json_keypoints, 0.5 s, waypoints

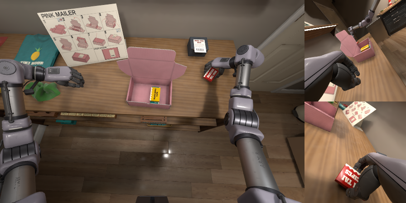R 653 -379 897, 0 0 -100, 61 79 0, 53, tips 15 13 125, 24 80 126, 5 81 125, -14 80 121, -34 75 110. L 511 378 999, 7 -25 -97, -26 93 -26, 5, tips 15 -37 124, 21 -57 126, 5 -57 126, -12 -58 122, -30 -58 110. Base. Head 0 69. Camera 216 0 1526, 36 0 -93, 0 -100 0
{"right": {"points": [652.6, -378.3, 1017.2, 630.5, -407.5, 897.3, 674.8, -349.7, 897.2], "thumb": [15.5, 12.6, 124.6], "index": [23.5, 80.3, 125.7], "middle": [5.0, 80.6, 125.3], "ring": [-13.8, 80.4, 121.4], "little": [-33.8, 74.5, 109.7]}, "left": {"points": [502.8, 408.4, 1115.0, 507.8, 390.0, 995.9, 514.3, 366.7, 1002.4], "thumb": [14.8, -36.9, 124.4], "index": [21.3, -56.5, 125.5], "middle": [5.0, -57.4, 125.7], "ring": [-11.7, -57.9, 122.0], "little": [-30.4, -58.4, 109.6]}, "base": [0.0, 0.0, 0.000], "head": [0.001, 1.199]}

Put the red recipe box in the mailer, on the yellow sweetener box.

{"right": {"points": [566.7, -343.8, 1069.2, 549.0, -367.0, 949.3, 584.2, -321.2, 949.2], "thumb": [16.5, 32.9, 121.6], "index": [22.5, 68.8, 124.5], "middle": [5.0, 73.6, 124.1], "ring": [-13.8, 77.2, 121.3], "little": [-34.2, 74.3, 109.7]}, "left": {"points": [503.4, 408.3, 1115.1, 508.2, 389.6, 996.0, 514.6, 366.2, 1002.6], "thumb": [15.3, -37.8, 123.6], "index": [20.8, -56.6, 125.8], "middle": [5.0, -56.9, 125.4], "ring": [-12.2, -57.8, 122.0], "little": [-30.5, -58.4, 109.7]}, "base": [0.1, -0.1, 0.000]}
